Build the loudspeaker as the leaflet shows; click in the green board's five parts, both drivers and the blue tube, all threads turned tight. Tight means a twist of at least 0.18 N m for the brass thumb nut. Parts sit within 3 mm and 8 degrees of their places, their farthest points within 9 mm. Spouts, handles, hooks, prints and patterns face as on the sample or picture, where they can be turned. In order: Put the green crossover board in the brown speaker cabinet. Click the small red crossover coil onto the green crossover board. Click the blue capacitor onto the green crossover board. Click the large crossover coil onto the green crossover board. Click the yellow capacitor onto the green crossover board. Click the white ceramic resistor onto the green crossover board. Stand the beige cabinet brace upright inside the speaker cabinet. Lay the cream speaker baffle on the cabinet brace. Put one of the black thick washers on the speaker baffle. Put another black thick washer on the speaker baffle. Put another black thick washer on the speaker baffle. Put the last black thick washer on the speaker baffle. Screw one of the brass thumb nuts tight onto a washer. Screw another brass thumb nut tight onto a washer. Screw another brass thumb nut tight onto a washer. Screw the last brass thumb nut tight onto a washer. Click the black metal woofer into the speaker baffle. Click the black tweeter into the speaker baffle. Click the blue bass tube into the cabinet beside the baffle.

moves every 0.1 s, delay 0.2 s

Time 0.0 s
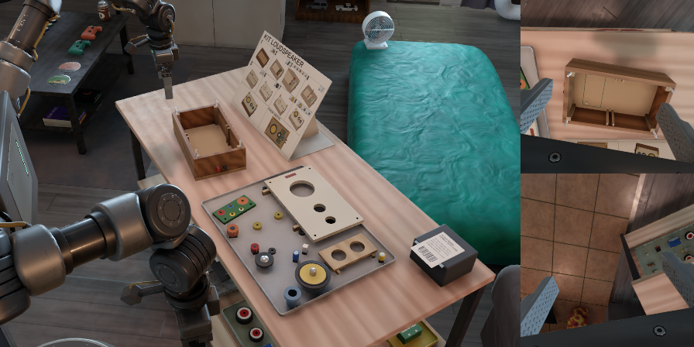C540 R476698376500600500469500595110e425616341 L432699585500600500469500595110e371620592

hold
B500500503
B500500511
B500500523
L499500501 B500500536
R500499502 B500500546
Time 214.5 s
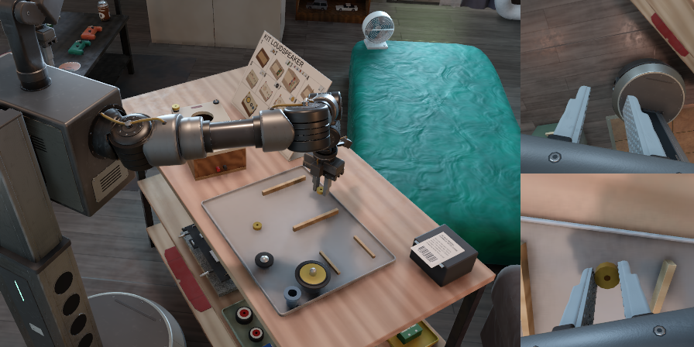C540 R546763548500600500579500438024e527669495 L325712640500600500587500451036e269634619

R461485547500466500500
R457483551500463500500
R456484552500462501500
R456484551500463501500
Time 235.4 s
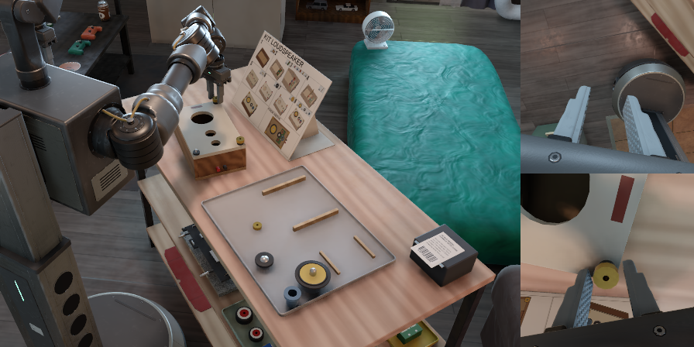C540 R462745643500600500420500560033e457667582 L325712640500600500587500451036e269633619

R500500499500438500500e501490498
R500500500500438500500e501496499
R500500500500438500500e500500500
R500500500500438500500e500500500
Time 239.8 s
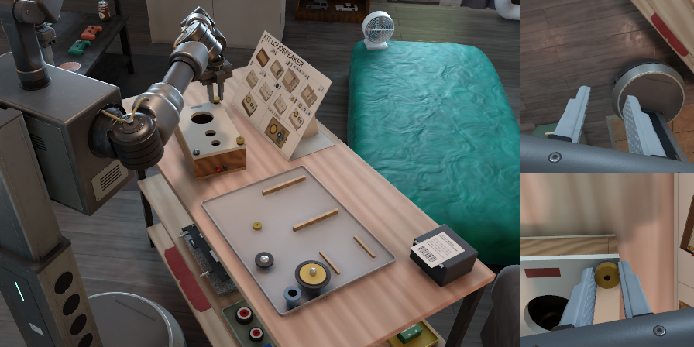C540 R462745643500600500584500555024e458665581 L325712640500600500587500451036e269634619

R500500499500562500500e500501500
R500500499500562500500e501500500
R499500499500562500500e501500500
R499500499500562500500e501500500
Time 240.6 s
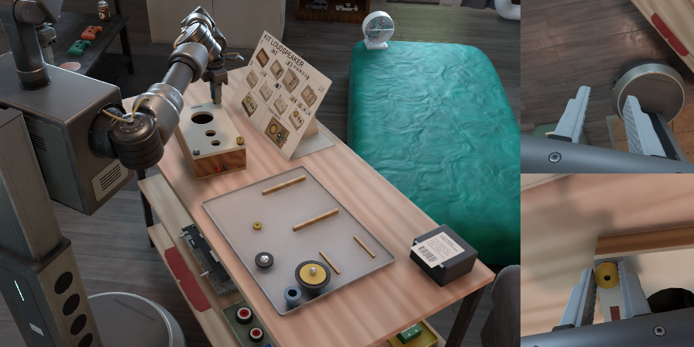C540 R462745643500600500537500407024e458665581 L325712640500600500587500451036e269634619

R499500500500563500500e502499500
R499500500500563500500e501499500
R500500500500562500500e500500500
R500500500500560500500e500500500
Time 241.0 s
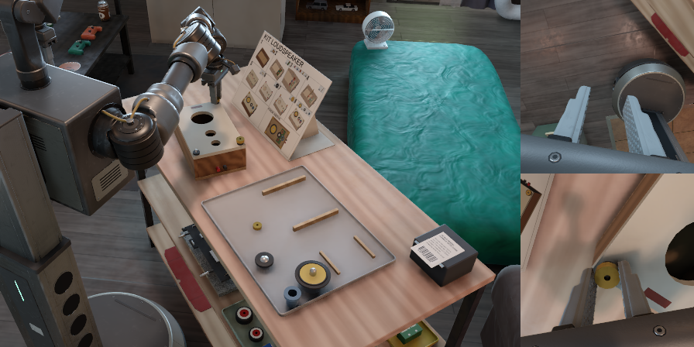C540 R462745643500600500456500410024e458665581 L325712640500600500587500451036e269634619

R500500500500551500500
R500500500500541500500e502500500
R500500500500534500500
R500500500500532500500e502500500
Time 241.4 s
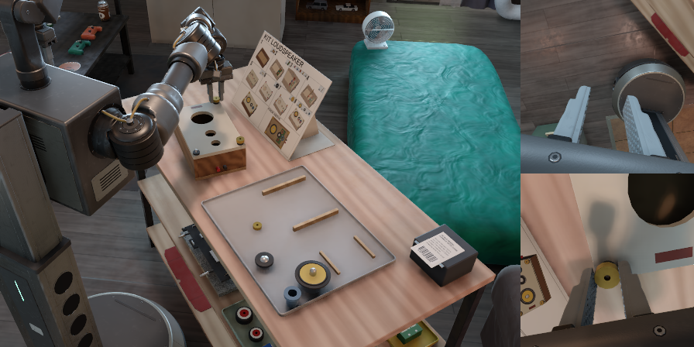C540 R462746643500600500405500467024e457665581 L325712640500600500587500451036e269634619

R500500500500532500500e502500500
R500500500500529500500
R500500500500520500500
hold
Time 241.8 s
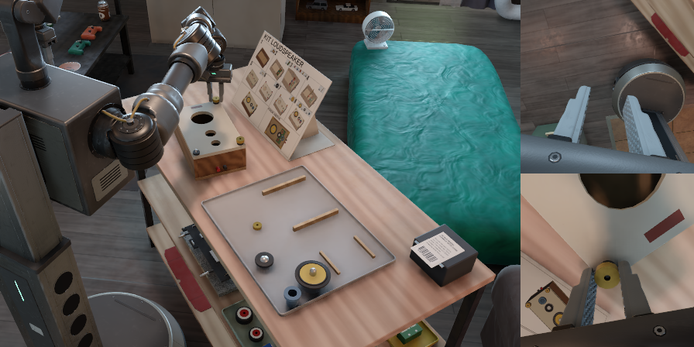C540 R462746643500600500401500511024e458665581 L325712640500600500587500451036e269634619

hold
hold
R500500500500512500490e502496499
R500500500500520500500
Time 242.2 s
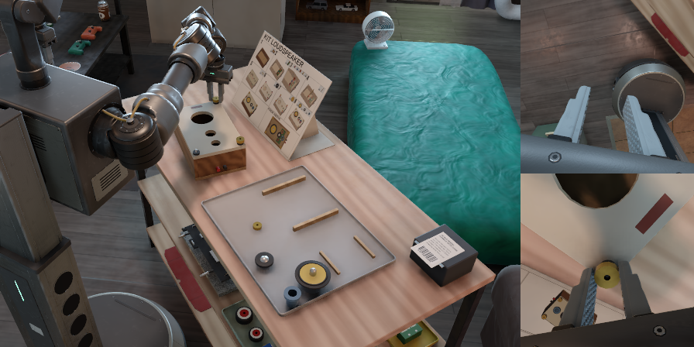C540 R462746643500600500404500527025e457666581 L325712640500600500587500451036e269633619

R500500499500518500500
hold
R500500500
hold
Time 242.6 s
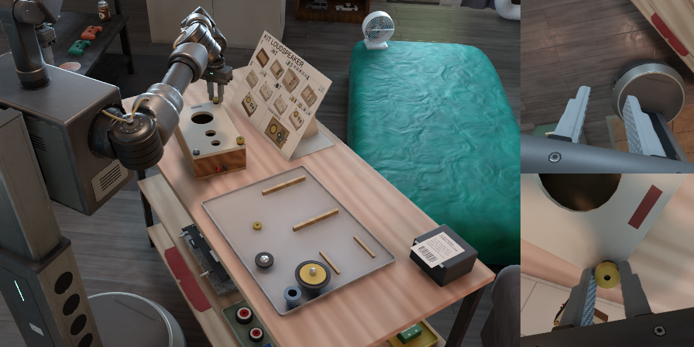C540 R462746643500600500410500544025e458665581 L325712640500600500587500451036e269634619

hold
hold
hold
R500500500500512500500
R500500500500522500500
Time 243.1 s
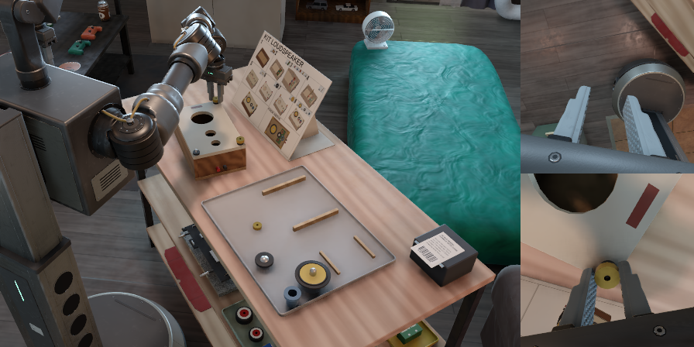C540 R462746643500600500411500545024e458666581 L325712640500600500587500451036e269634619

R500500500500519500500
R500500500500509500500
hold
hold
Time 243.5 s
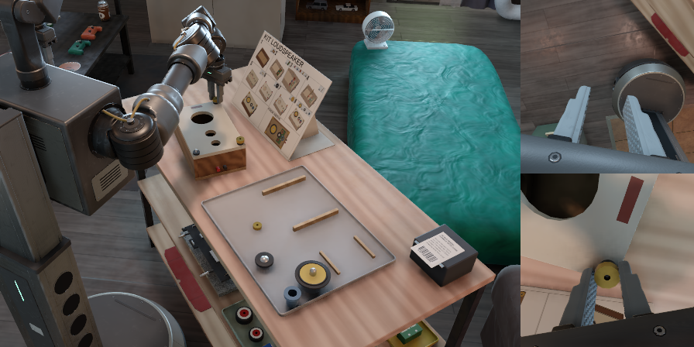C540 R462746643500600500421500562024e457667582 L325712640500600500587500451036e269634619

R500500499500500500510
hold
hold
hold
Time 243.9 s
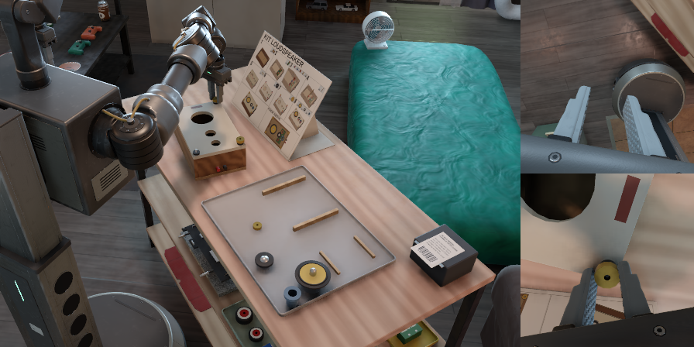C540 R462746643500600500422500563024e457667582 L325712640500600500587500451036e269634619

R500500500500496500500
R500500501500477500500
R499500501500457500500
R500500500500452500500
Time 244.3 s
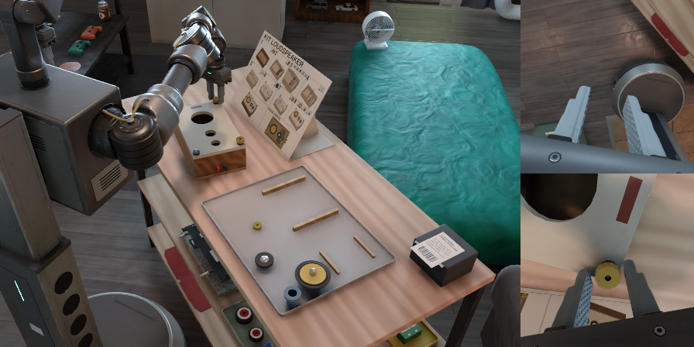C540 R462746643500600500420500560034e457667581 L325712640500600500587500451036e269634619

R500500499500461500500e507486496
R501499499500478500500
R501500499500491500500
hold
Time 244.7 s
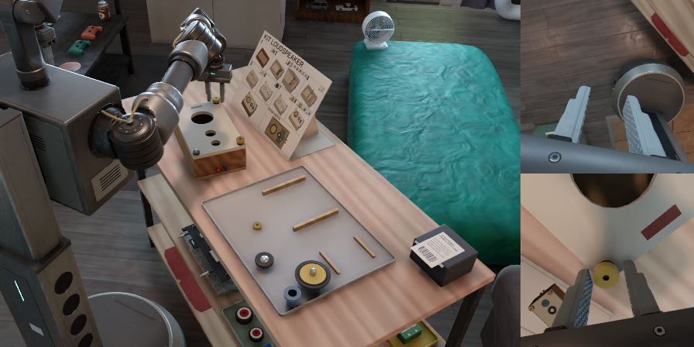C540 R462746643500600500400500507034e458663581 L325712640500600500587500451036e269634619

R500500500500500500466
hold
hold
hold
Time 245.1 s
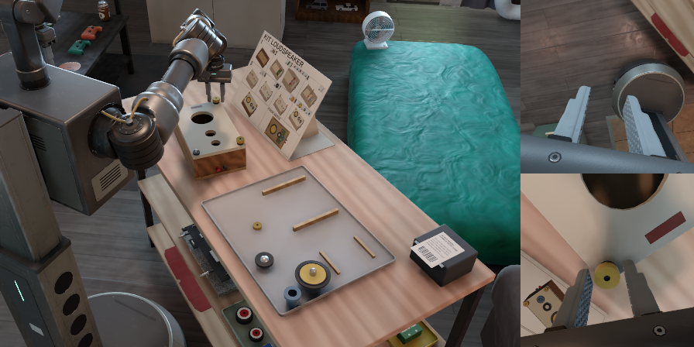C540 R462746643500600500400500504031e459662580 L325712640500600500587500451036e269634619

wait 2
R500500500500508500500
R500500500500516500500
R500500500500522500500
R500500500500521500500
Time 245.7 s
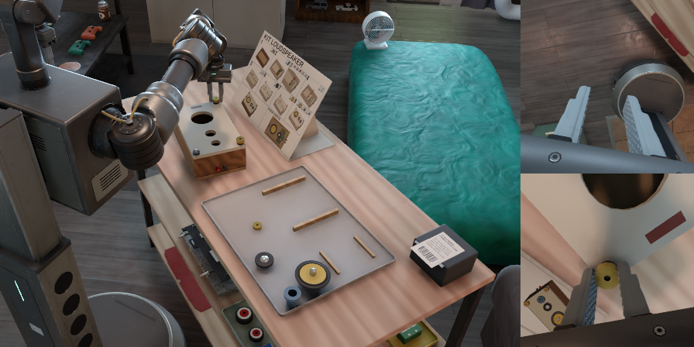C540 R462746643500600500400500504023e458662580 L325712640500600500587500451036e269634619

R500500500500515500500
hold
hold
hold
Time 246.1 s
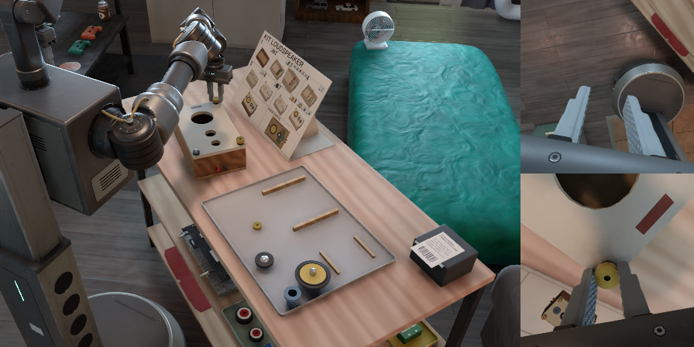C540 R462746643500600500404500528023e458664581 L325712640500600500587500451036e269634619

R500500500500502500511
hold
hold
hold
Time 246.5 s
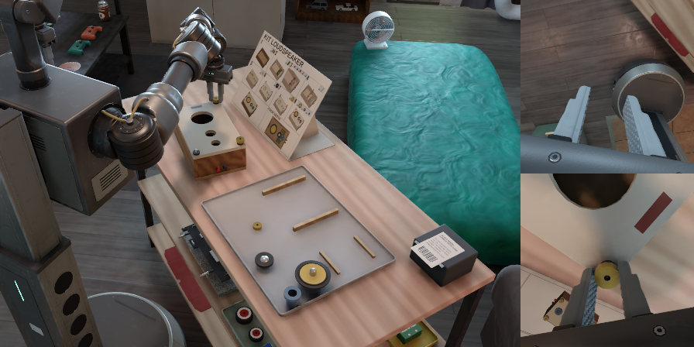C540 R462746643500600500405500530031e458664581 L325712640500600500587500451036e269634619

R500494498500500500505
R501483496500497500500
R504473487501487500500
R508469474501472500500
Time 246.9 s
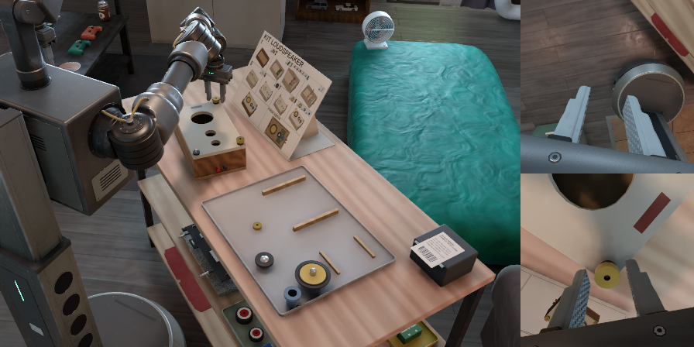C540 R462745643500600500405500531039e458664581 L325712640500600500587500451036e269634619

R511470462500460500500
R513472457499455500500e543459464
R512476456499454501500e536462464
R512481457499454501500e532466464
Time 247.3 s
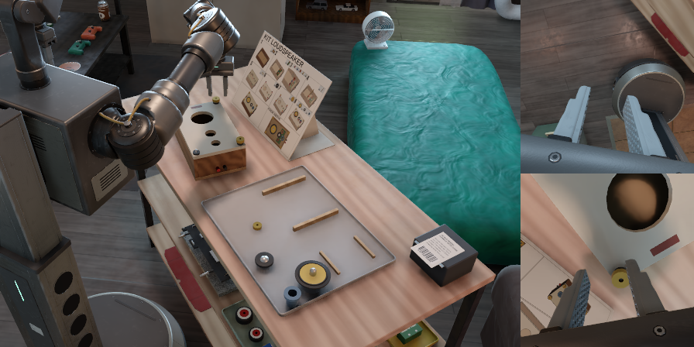C540 R465733632501600501400501492039e471651573 L325712640500600500587500451036e269634619

R512486457499454500500
R513492457500454500500
R513496456500454500500
R512498457499455500500
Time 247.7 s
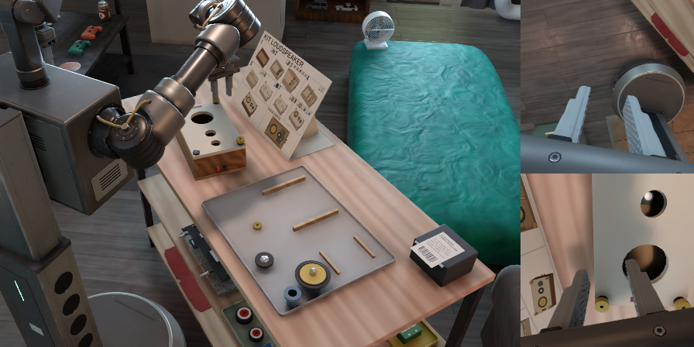C540 R470727618500600500419500442039e485638560 L325712640500600500587500451036e269633619

R512499457499454500500e524492467
R512500458499454500500e524495466
R512503457499454500500e525499466
R513507457499454500500e526506467
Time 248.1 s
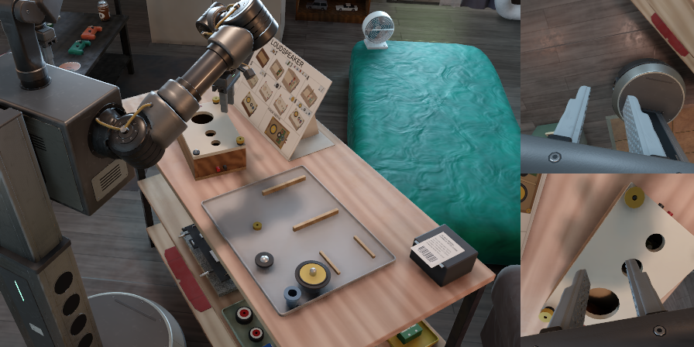C540 R476726599500600501475501403039e495632546 L325712640500600500587500451036e269633619

R513517457499454500500
R513528458500454500500e530525471
R512540459500456500500e529532475
R511550461500458500500e528542479
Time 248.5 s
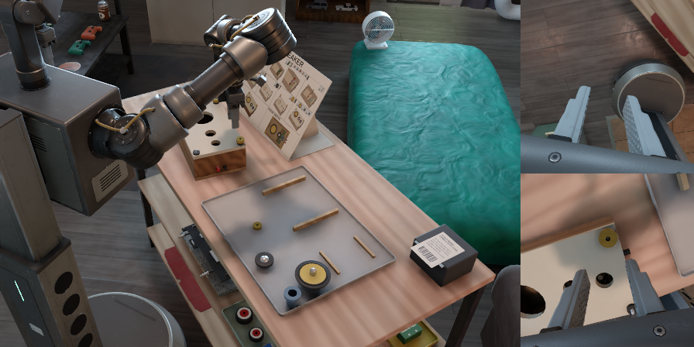C540 R481730582500600500536500407039e506634534 L325712640500600500587500451036e269634619

R510556464499462500500e525547483
R509555467500465500500e521547484
R508547473500471500500e517542484
R506534479500478500500e512533486
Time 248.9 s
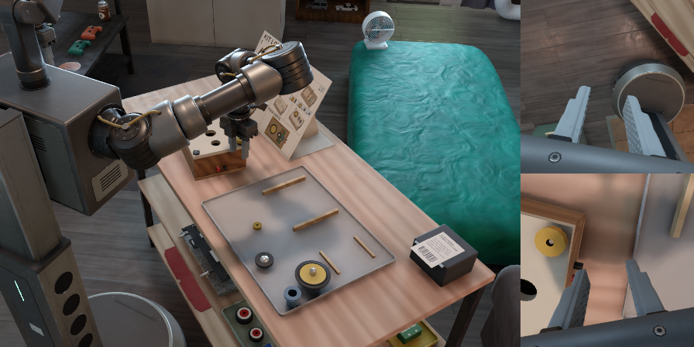C540 R486749568500600500580500439039e517649525 L325712640500600500587500451036e269634619

R503521488500486500500
hold
R500502499
hold
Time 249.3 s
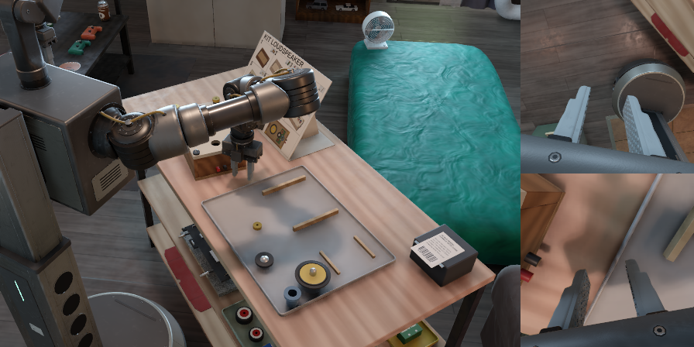C540 R488761561500600500593500462039e522663520 L325712640500600500587500451036e269633619

hold
B500500499
B500500491
B500500475
R501500499 L501500500 B500500457
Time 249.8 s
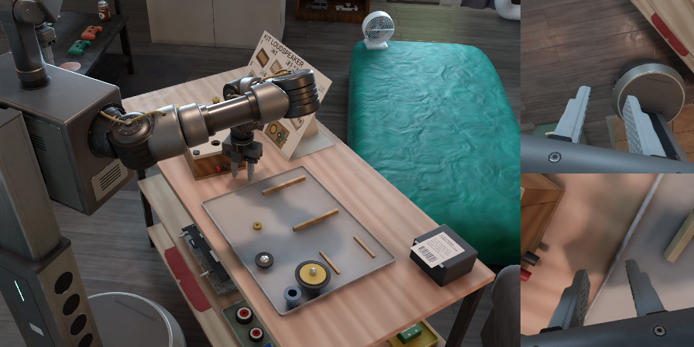C540 R488762561500600500593500463039e522663520 L325712640500600500587500451036e269633619

B500500442
R502501498 L503499499 B500500434
B500500432
B500500435
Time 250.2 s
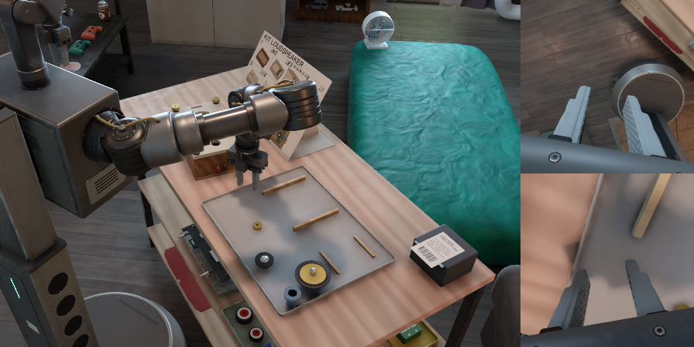C540 R493762547500600500588500453039e523663502 L340712644500600500581500442036e282633629

R499499500 L499500500 B500500442
B500500456
B500500473
R499500501 L499500501
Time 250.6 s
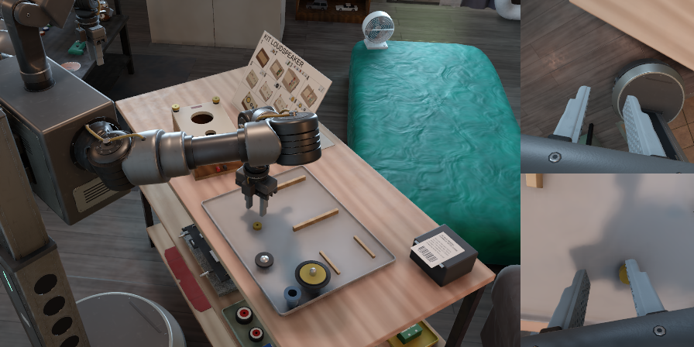C540 R499762522500600500578500437039e519663473 L368712646500600500569500427036e308633643

R499499502 L497500501
R499499502
hold
hold
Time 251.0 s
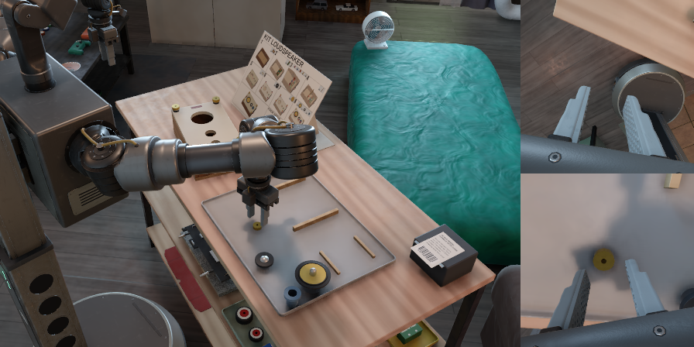C540 R500762515500600500575500433039e518663465 L375712646500600500565500424036e314633646

hold
L500500500
hold
hold
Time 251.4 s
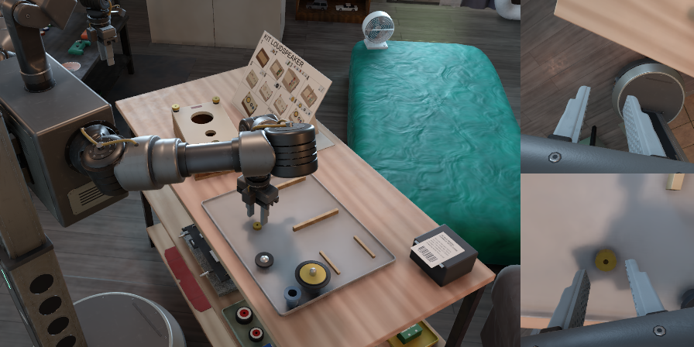C540 R500762516500600500575500434039e518663466 L374712646500600500565500424036e314633646

hold
R500500500
R500502500
R500506500
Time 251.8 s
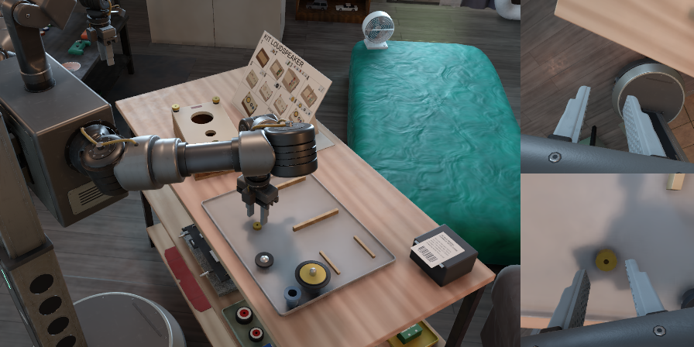C540 R500762516500600500575500434039e518663466 L374712646500600500565500424036e314633646

R500511501
R500513501
R500511501
R500506500
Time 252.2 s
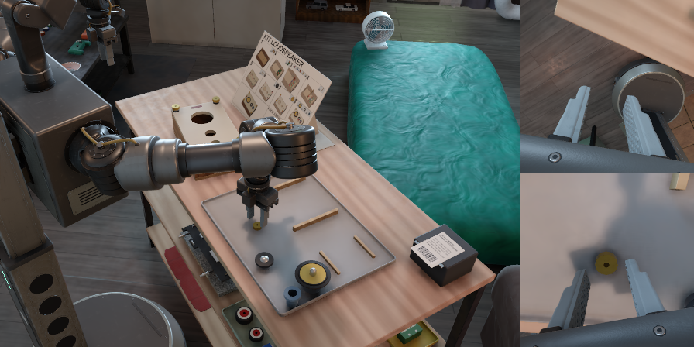C540 R500765516500600500575500434039e518665466 L374712646500600500565500424036e314633646

hold
R500500500
hold
hold
R500503500
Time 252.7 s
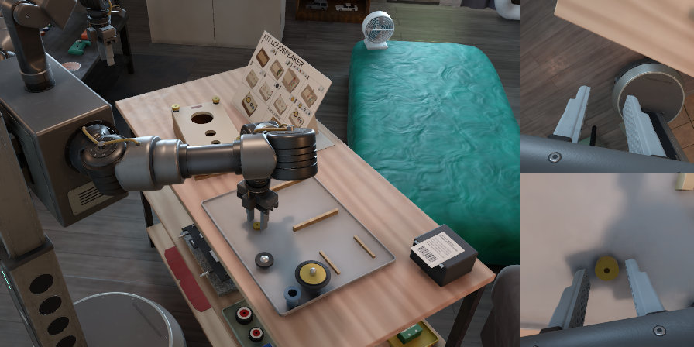C540 R500767516500600500575500434039e518667467 L374712646500600500565500424036e314633646

R500507500
R500509500
R500509501
R500506501
hold
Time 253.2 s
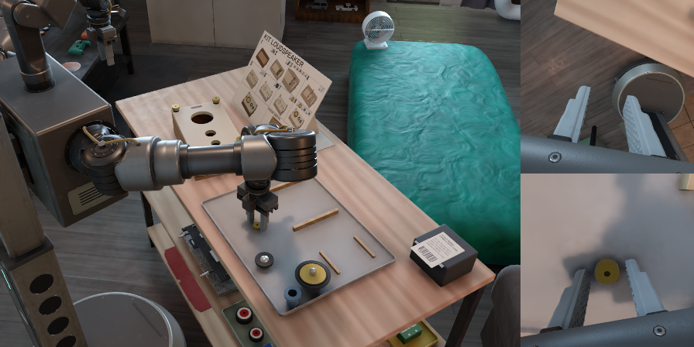C540 R500769516500600500575500434039e518668468 L374712646500600500565500424036e314633646

hold
R500500499500500500492
hold
hold
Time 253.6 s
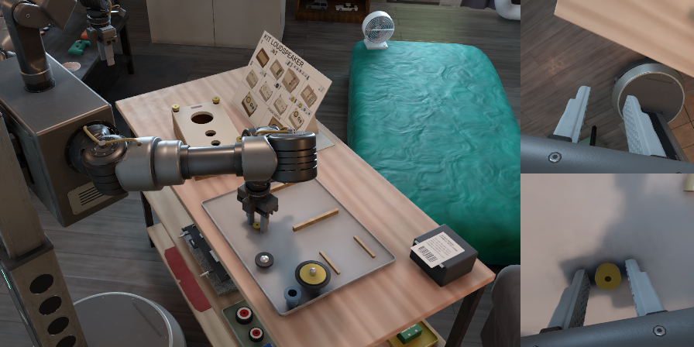C540 R500771517500600500575500434039e519669468 L374712646500600500565500424036e314633646

R500500500500500500492
hold
R500499500500500500492
hold
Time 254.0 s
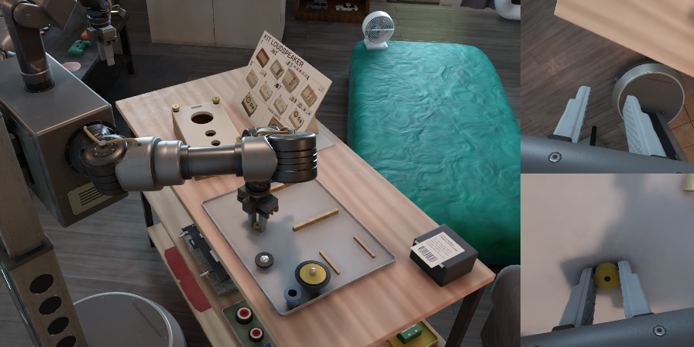C540 R500771516500600500575500434025e519669468 L374712646500600500565500424036e314633646

R500499500500500500492
hold
R499495500
R499488500
R500482500
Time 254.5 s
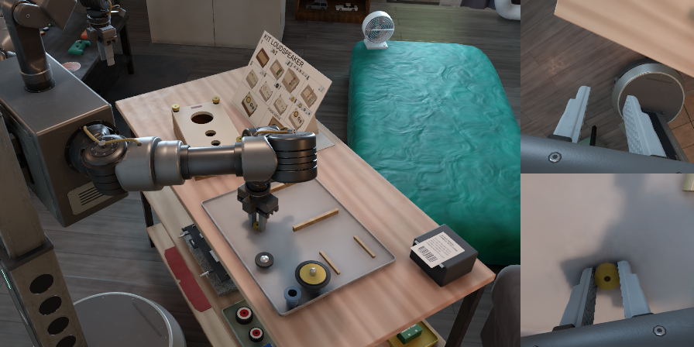C540 R500770516500600500575500434024e519669468 L374712646500600500565500424036e314633646

R500482500
R500487500
hold
hold
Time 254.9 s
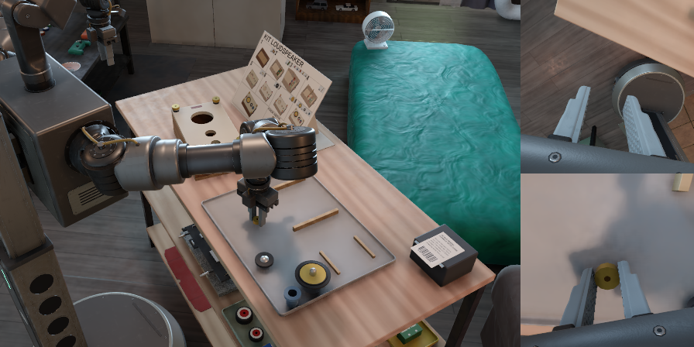C540 R500764516500600500575500434024e518666467 L374712646500600500565500424036e314633646

hold
R496493506500491500500
R490485512500480500500e498486515
R483475521500468500500e497477523
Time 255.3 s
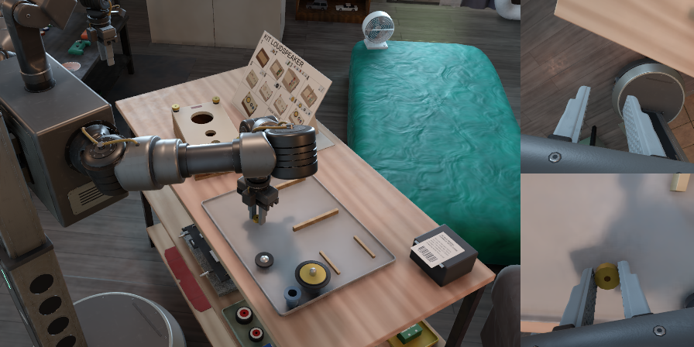C540 R500763516500600500575500434024e518665466 L374712646500600500565500424036e314633646

R478470525500460500500e494474530
R476466529500456500500
R476465529500455500500
R476465529500454500500
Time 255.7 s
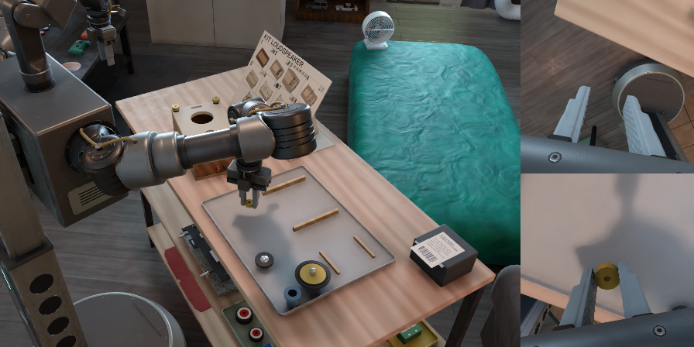C540 R493754524500600500596500473024e517657474 L374712646500600500565500424036e314633646

R476467528500454500500
R476471528500454501500e485475530
R476475529500454501500e484477531
R476482529500454500500e484482532
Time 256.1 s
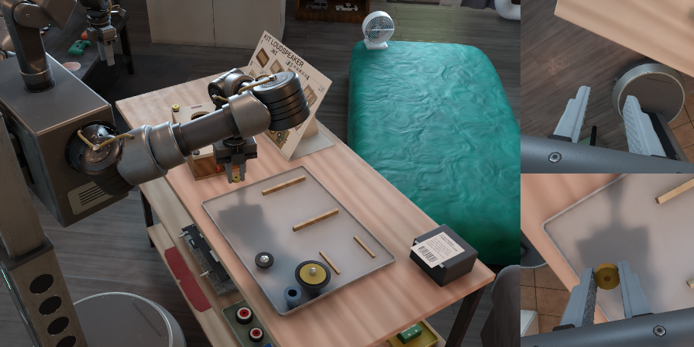C540 R483740535500600500594499534024e512647486 L374712646500600500565500424036e314633646

R476487529500454500500e484487533
R476492530500454500500e484491534
R476495530500454500500e484494534
R476498529500454500500e483496534
